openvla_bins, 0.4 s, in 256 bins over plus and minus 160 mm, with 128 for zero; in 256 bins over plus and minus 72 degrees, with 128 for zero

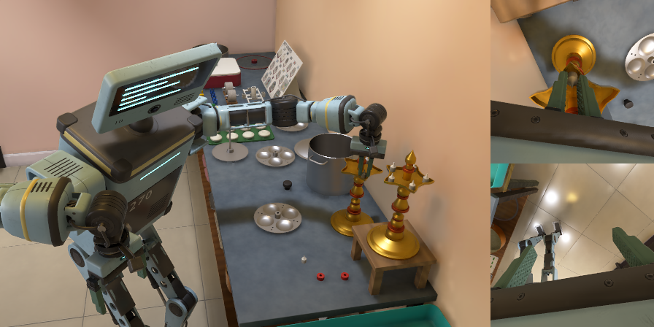R -266 272 1036, 0 84 54, -55 45 -70, 110. L 404 28 1625, 0 84 54, -95 -16 27, 16. Base. Camera 1169, 0 -84 -54

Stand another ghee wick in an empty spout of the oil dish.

128 128 128 128 128 128 255 128 132 130 129 128 128 62 128 128 128
